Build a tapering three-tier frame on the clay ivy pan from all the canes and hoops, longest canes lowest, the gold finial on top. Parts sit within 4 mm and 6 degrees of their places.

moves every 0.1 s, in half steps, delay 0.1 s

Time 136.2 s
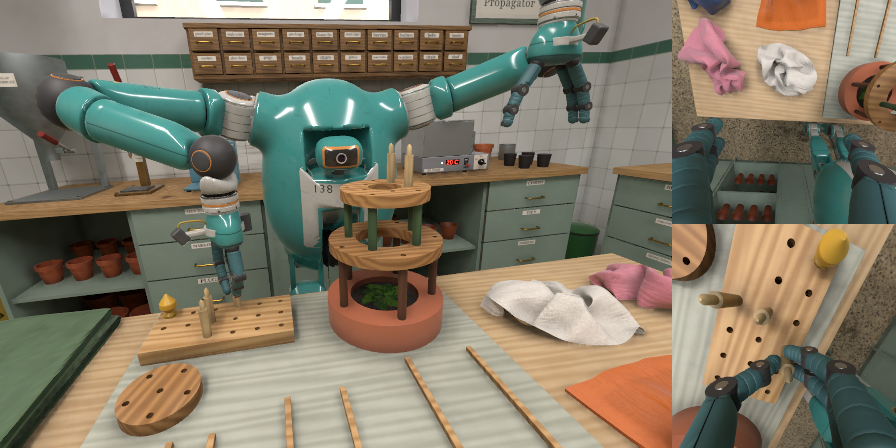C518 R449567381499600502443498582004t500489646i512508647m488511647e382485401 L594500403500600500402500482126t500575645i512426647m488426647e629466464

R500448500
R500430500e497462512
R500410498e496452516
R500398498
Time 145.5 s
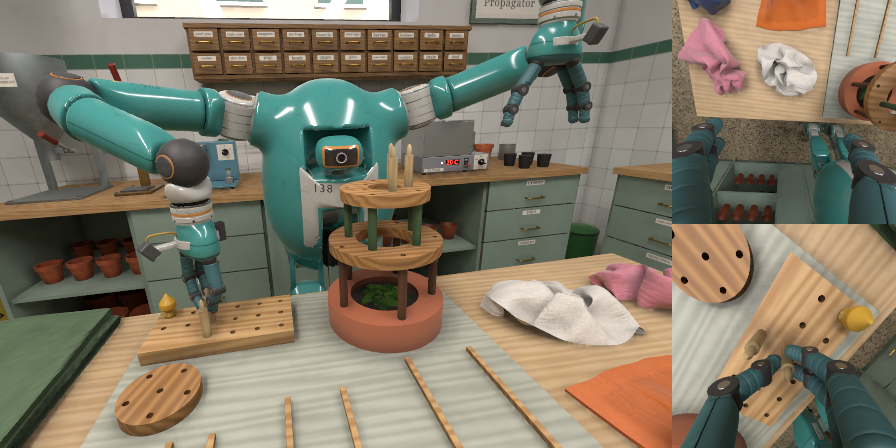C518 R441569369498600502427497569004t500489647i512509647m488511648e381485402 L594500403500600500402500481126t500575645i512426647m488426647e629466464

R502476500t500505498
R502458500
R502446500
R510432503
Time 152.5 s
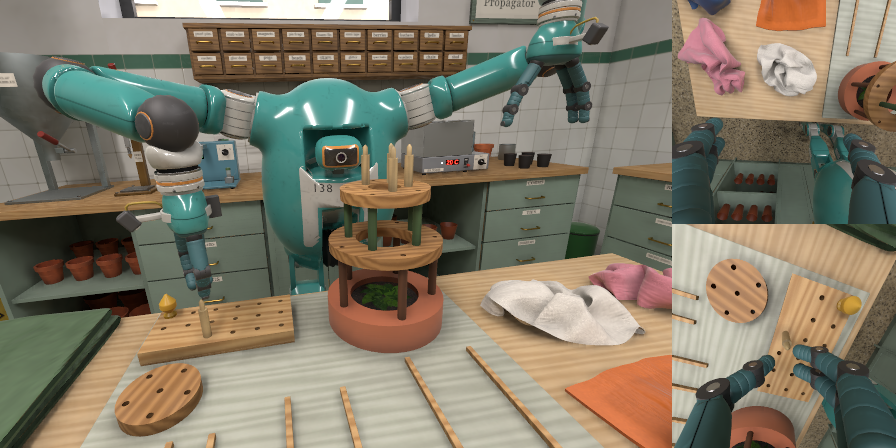C518 R443559359499600503449497586019t500481646i512518647m488517646e385481399 L594500403500600500402500481126t500575645i512426647m488426647e629466464

R498554500
R502546500
R502534500
hold
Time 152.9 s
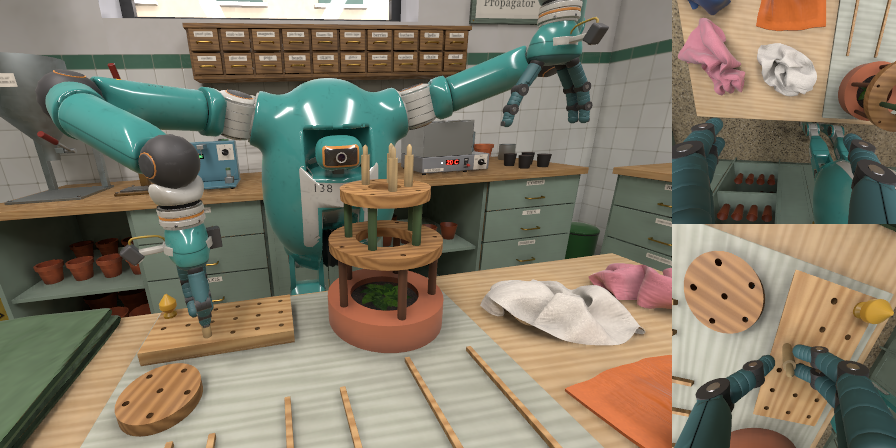C518 R443569359499600502449498586019t500481646i512518647m488517646e386486398 L594500403500600500402500481126t500575645i512426647m488426647e629466464

hold
hold
hold
Rt500505500i500495500m500496501
Rt500506500i500494500
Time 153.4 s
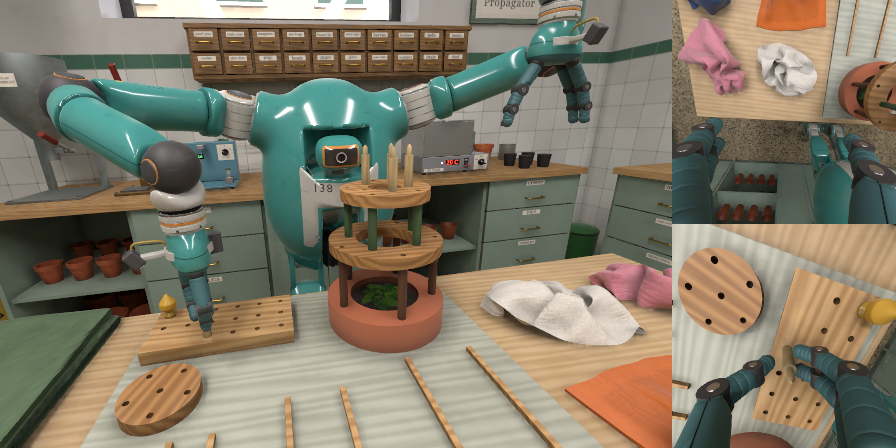C518 R443569359499600502449498586018t500482646i512517647m488517647e386486398 L594500403500600500402500481126t500575645i512426647m488426647e629466464

Rt500506500m500495500
Rt500506500i500494500m500494500
Rt500506500i500494500m500494500
Rt500504500i500494500m500494500
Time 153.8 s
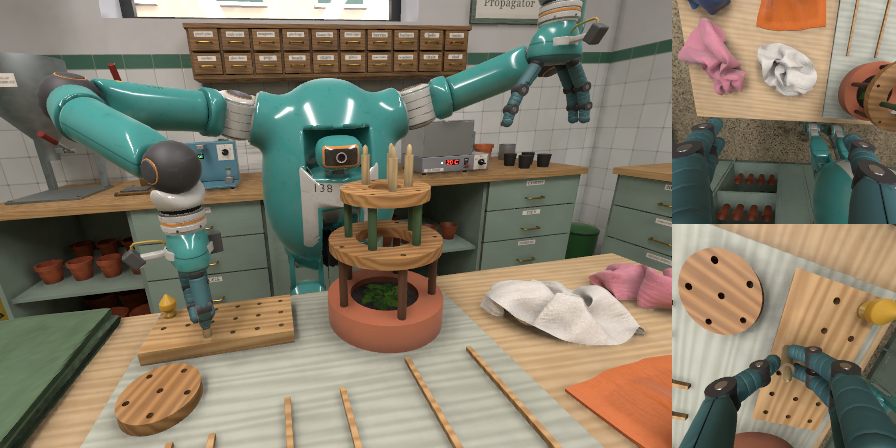C518 R443569359499600502449498586005t500489646i512511647m488511647e386486398 L594500403500600500402500481126t500575645i512426647m488426647e629466464

Rt500503498i500498498m500498498
Rt500504497i500497498m500498498
R500500500
R500486500
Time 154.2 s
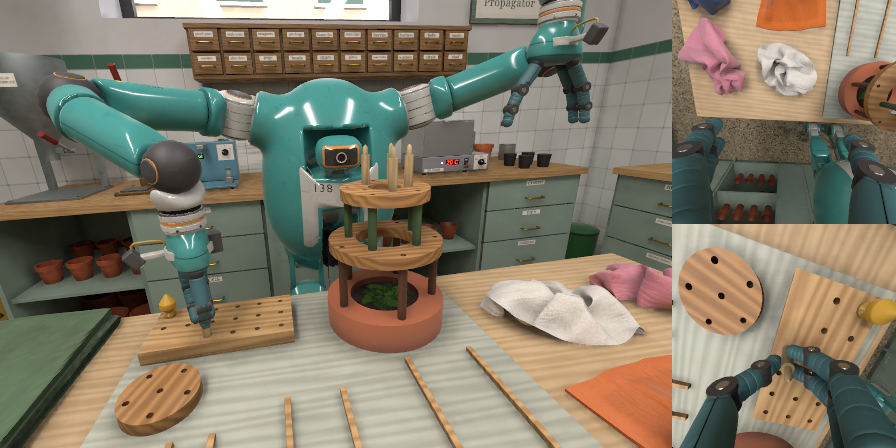C518 R443569359499600502449498586004t500490645i512510647m488511647e386486398 L594500403500600500402500481126t500575645i512426647m488426647e629466464

R500468500
R502454500
R508446501
R528432505500498500500
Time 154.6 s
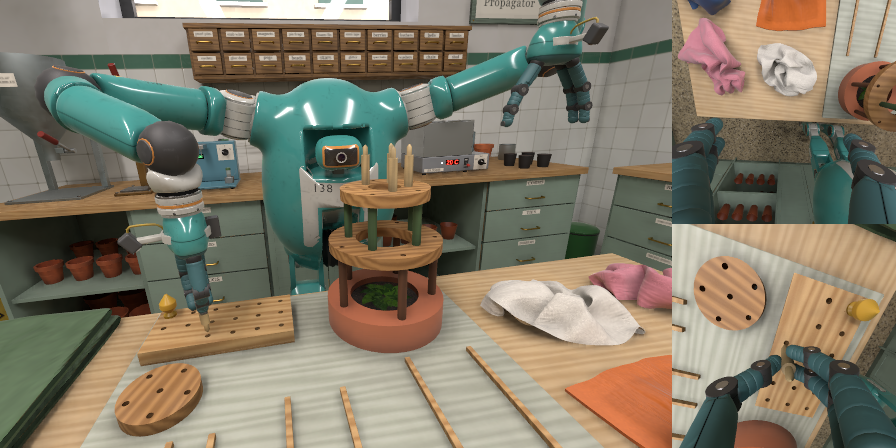C518 R443560359499600502449498586003t500490645i512510647m488511647e385482399 L594500403500600500402500481126t500575645i512426647m488426647e629466464

R547422511500496502500
R565424514502496502500e536466477
R573430515502496500500
R577432516502496500500
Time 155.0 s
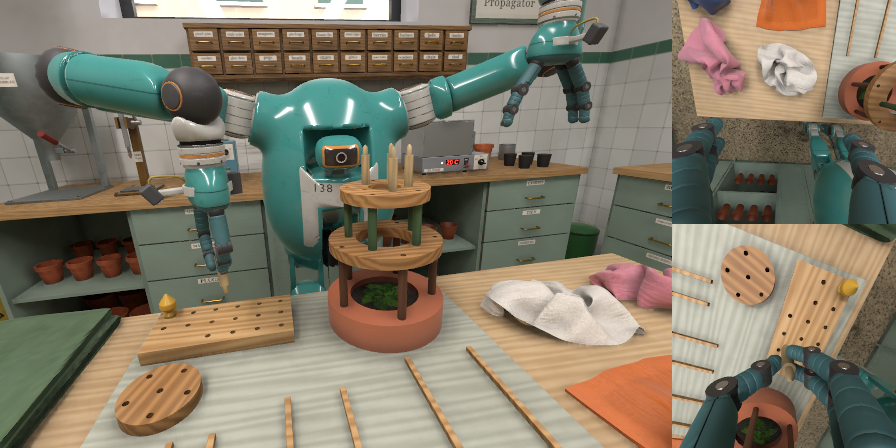C518 R456543362499600502447497585003t500490645i512510647m488511647e392475395 L594500403500600500402500481126t500575645i512426647m488426647e629466464

R577434518502494500500
R577434518
R579432516500496498500
R579432516500494498500
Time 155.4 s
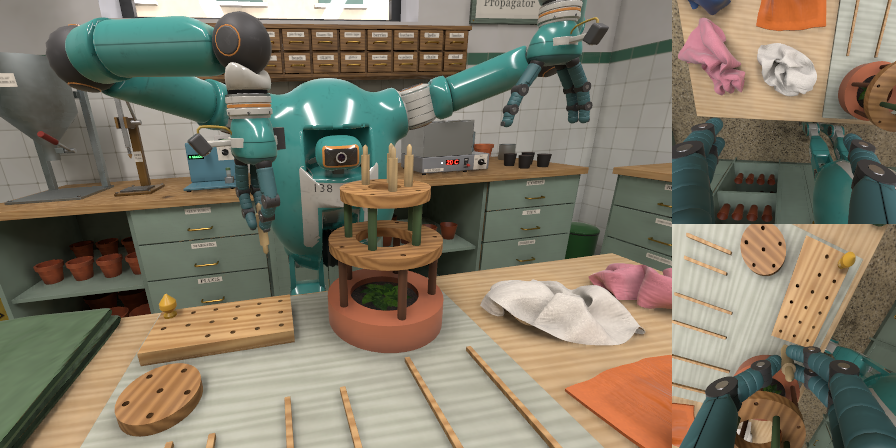C518 R474528366499600503444497583003t500490645i512510647m488511647e404470389 L594500403500600500402500481126t500575645i512426647m488426647e629466464

R577434518502494500500
R577434518502496500500e572462487
R579432516500496500500
R579432516500496500500
